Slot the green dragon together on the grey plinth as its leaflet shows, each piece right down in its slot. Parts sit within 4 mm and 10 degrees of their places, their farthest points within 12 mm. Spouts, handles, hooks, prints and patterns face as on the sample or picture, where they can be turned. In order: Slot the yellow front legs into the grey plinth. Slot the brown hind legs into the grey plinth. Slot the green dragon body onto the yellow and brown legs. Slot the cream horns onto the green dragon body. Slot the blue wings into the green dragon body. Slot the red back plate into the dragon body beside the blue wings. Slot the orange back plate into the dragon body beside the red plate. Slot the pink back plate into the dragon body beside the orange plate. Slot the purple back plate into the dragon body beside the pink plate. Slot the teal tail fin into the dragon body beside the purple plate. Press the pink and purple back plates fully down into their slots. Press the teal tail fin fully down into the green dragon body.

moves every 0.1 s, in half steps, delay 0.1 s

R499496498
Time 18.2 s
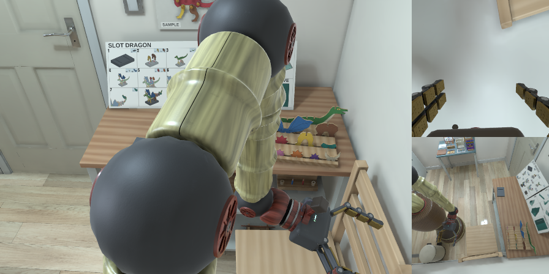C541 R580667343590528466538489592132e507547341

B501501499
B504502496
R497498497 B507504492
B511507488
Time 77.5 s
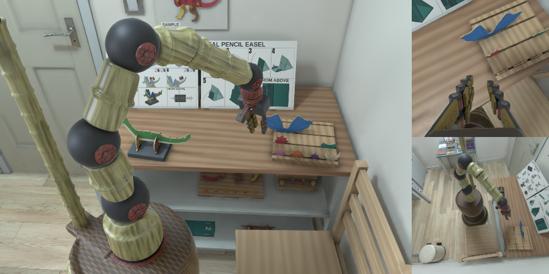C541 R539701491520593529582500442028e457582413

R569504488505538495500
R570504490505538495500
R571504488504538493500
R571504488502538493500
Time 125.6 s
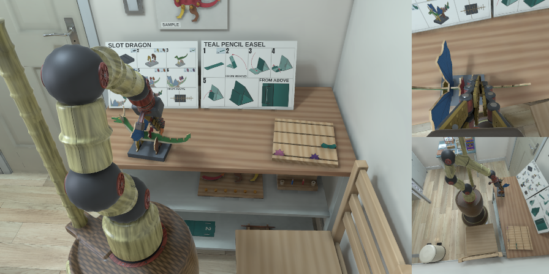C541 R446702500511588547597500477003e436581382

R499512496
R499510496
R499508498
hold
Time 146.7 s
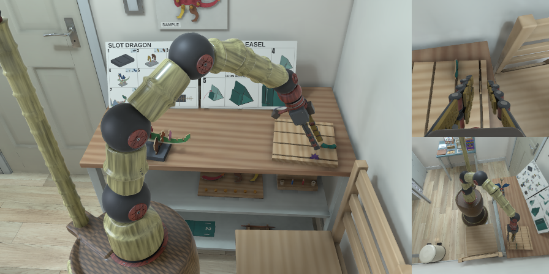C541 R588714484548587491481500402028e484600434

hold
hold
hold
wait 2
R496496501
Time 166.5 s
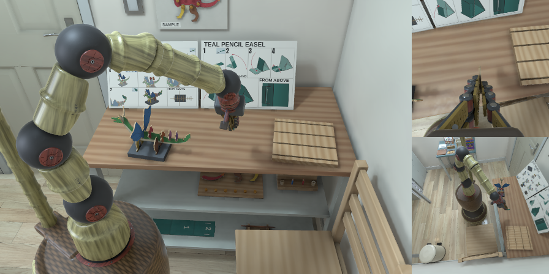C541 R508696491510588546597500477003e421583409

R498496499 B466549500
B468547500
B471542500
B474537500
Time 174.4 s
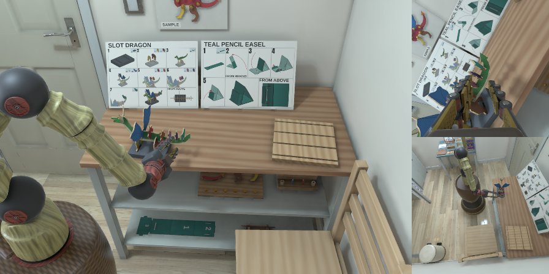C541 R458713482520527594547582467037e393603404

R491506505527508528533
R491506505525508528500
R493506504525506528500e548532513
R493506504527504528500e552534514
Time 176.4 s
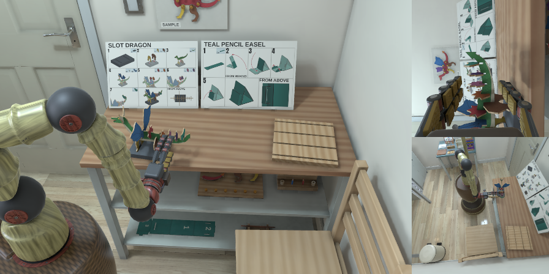C541 R455717485522496597501600504075e414620410

R511494547498500499500
R512494555
R512496555
R510496549
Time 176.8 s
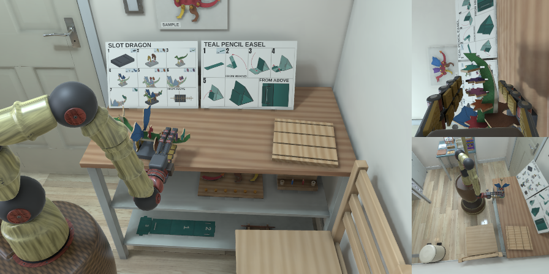C541 R458717496522497598501600503075e413620416

R510494541
R504494530
R503496518
hold
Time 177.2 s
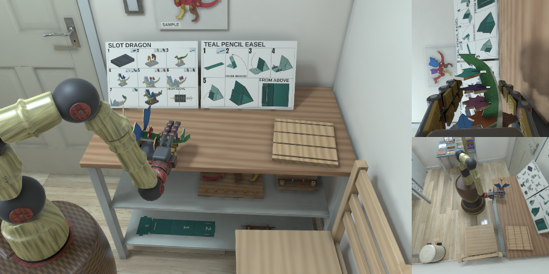C541 R460716505522497598501600503075e413620421

hold
R498498499
hold
R498496501500500500496
R498496499499500498500
R496496499499500498492
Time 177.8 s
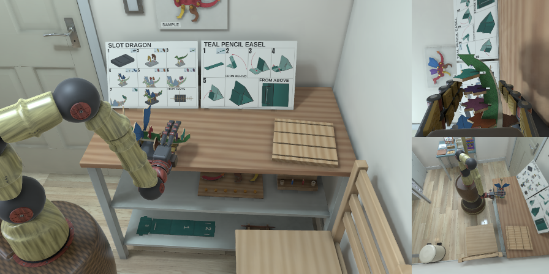C541 R460716505522497598501600503075e413620421

R496494499499500498500
hold
R499494498
R499494498502500499496
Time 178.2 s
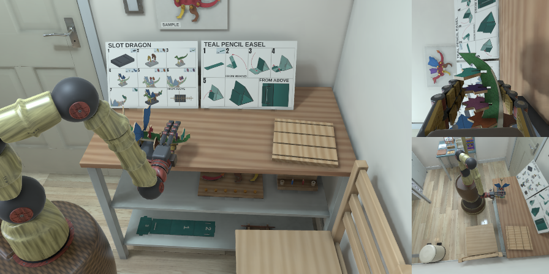C541 R459716505522497598502600502067e412620421

R499496498
R499498498500500500496
R499500498
R499500498501500502495
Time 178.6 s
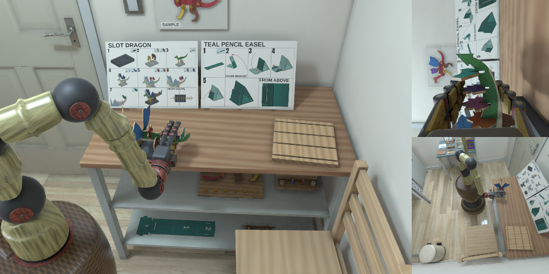C541 R459716505522496598502600503061e413620421

R499502498502500506500
R499502498502500508494
R499502496
R499502496501500502500
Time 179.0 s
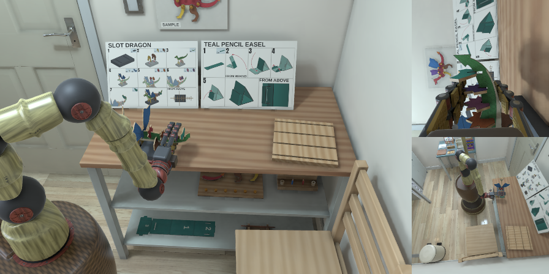C541 R460717505522496597499600504057e413621422

hold
R498502499500500500506
hold
hold
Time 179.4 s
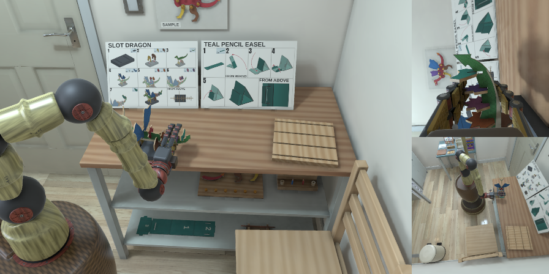C541 R460717505522496597498600504054e414621422

hold
hold
hold
hold
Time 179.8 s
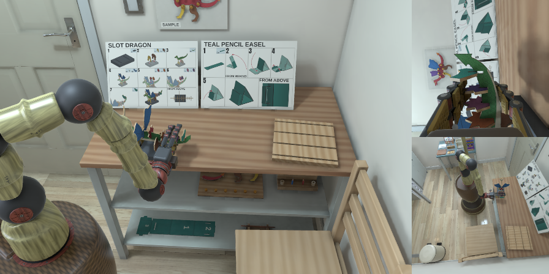C541 R460718505522497597498600504053e414621422

hold
hold
hold
hold
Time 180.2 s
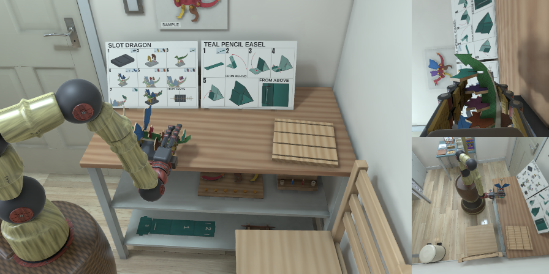C541 R460718505522496597498600504053e414622422

hold
R497498497500500500510
R497498497500500500508
hold
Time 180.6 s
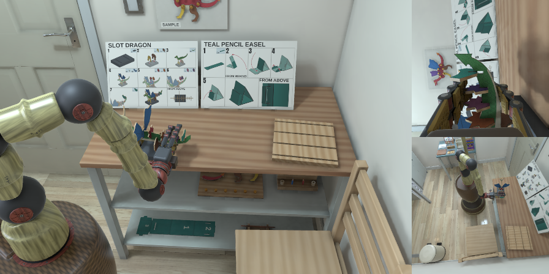C541 R460718505522497597498600504052e414621422

hold
R498498499
hold
R498496501499500498500
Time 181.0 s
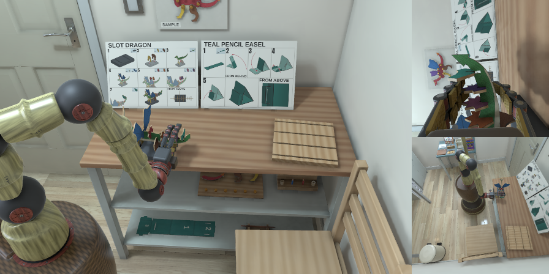C541 R460718504522497597498600504062e414622422

R498492501498500494500
hold
hold
hold
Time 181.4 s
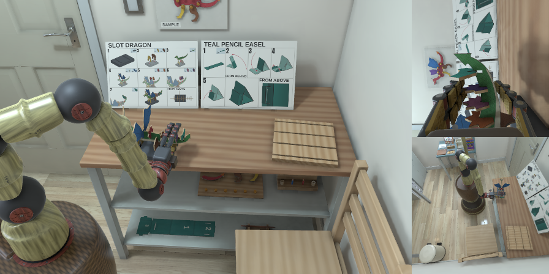C541 R459717505522497597500600503064e413621422

R503496497509500508496
R507494496515500516492
R505494496512500513500
hold
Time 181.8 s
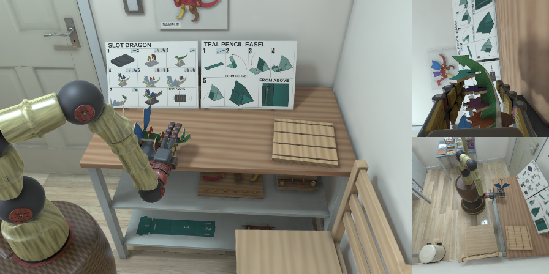C541 R460717504522493597494599508064e415623422

R499496496
R499498496
hold
hold
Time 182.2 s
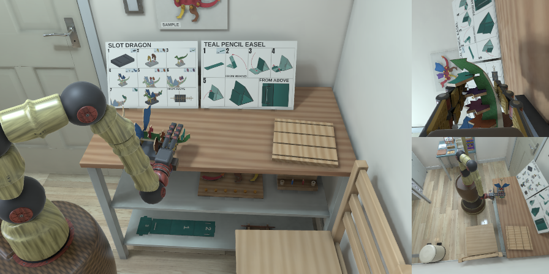C541 R461717504523491597492599511056e416624422

hold
R498498501496500501500
R498500501492500502500
R498500501492500502500
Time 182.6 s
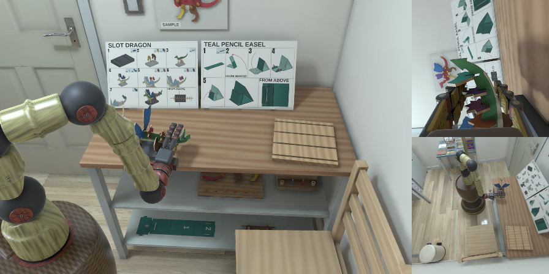C541 R461717504523494597491599508056e415622422

R498500501492500502500
R498498501490500503500
R498498501490500503500
hold
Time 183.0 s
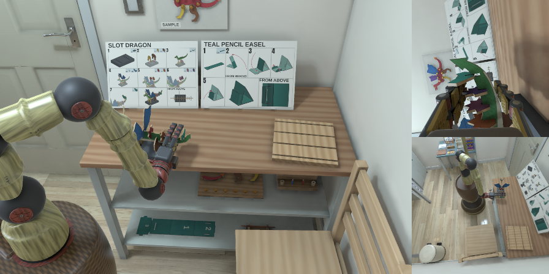C541 R461718504523500597490599502056e414620421

hold
hold
R498496499500500500496
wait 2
R498498501
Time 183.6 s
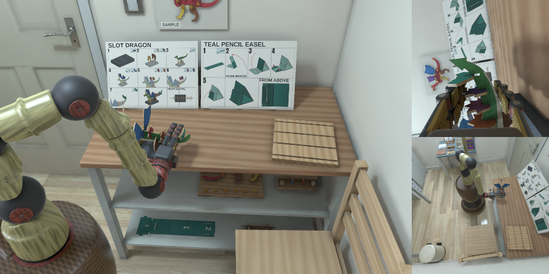C541 R461718504523502597489599501056e413619421

hold
R499498498
hold
hold
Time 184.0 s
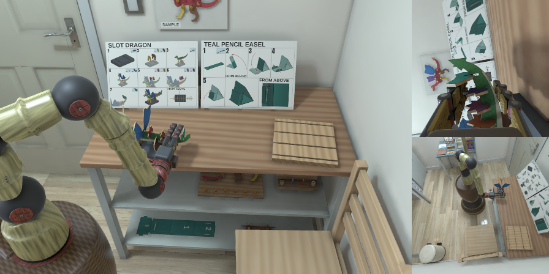C541 R461718504523502597489599501053e413619421

hold
R498496499504500499500
R498496499508500498500
R499496496508500498500
R499496496508500498500
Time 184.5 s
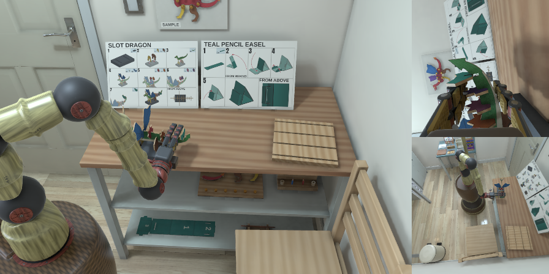C541 R461718504523499597490599503053e414620422

R499494496508500498500
R498496499508500498500
R498496499
hold
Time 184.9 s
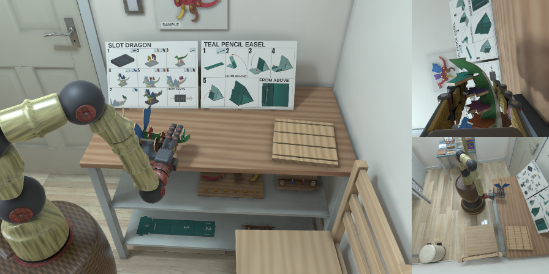C541 R461718504523494597491599509053e416623422

R499496498
hold
R499496498500500500507
hold
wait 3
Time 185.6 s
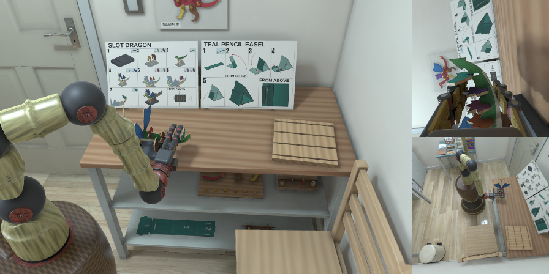C541 R461718504523493597492599509053e416624422

hold
R498498501499500498500
R496498501495500489500
R492496502492500479500
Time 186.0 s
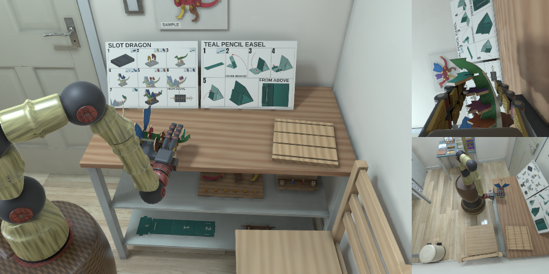C541 R461718504523493597492599509060e416624422

R494494500494500485500
hold
hold
hold
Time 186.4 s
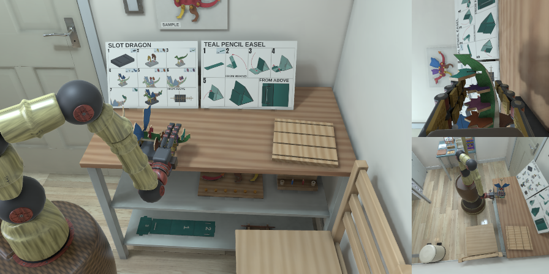C541 R460718504522495597501600505060e414622422

R500496500501500498496
R500496500503500497492
R498496499
R498494499500500500488
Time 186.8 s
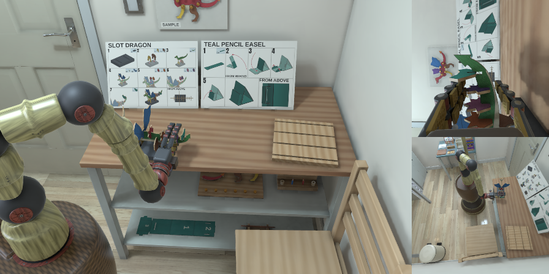C541 R460718504522494597503600506060e415623422

R498494499501500502500
R499498498501500502485
R499502498499500502500
R499502498499500502491
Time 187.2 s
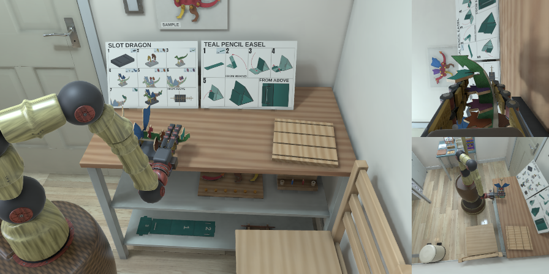C541 R460718504522494597501600506043e415623422

R499502498
R499502498
hold
R498500499500500500507
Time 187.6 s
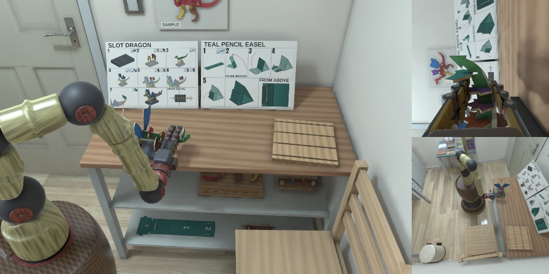C541 R460718504522494597500600506041e415623422

hold
hold
hold
hold
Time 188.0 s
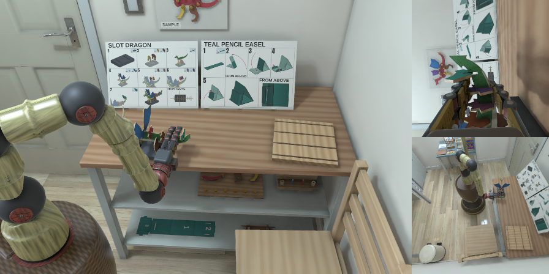C541 R460719504522495597500600506041e415624422

hold
hold
R498498499499500498527
hold
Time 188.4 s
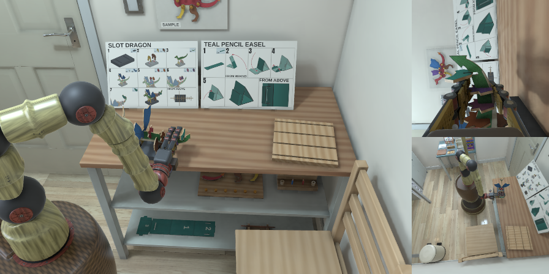C541 R460719504522495597500600505045e415624422

hold
hold
hold
hold
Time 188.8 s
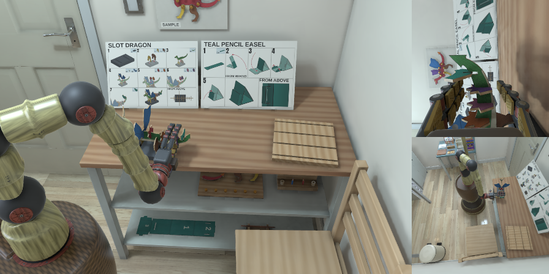C541 R460719504522495597500600505069e415624422

R501492498
R508486498
R515480496
R522480496499500498500
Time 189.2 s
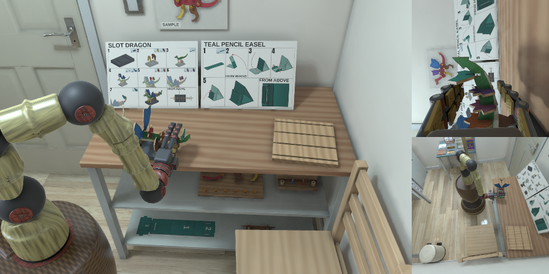C541 R462717504522495597500600505069e415622421

R524484495
R518492497501500498500
R512496497
R504496499499502498500
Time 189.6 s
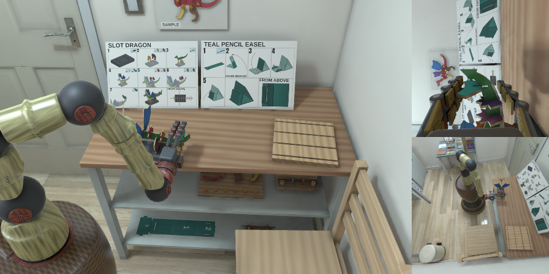C541 R466716503522494597502600506069e416622420

hold
R498496499500500500500
hold
hold
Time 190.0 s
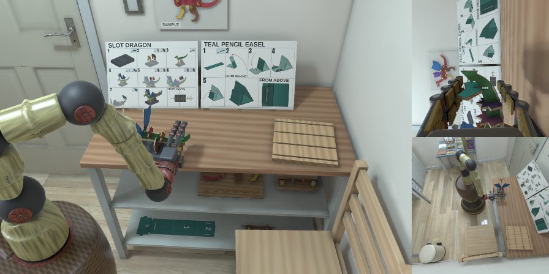C541 R466715503522494597502600505069e416622420

R498496499499500498496
R497496497497500497492
R497494497
R498492499500500500488
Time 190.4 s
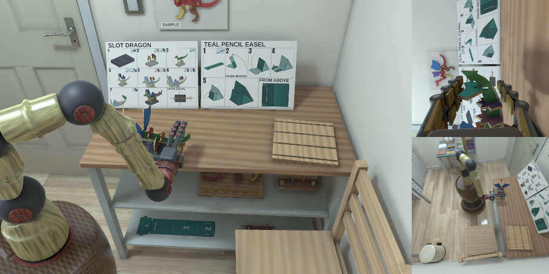C541 R466715503522495597503600504069e416622420

hold
R499498498500500500487
R499500498
R499500498501500502492
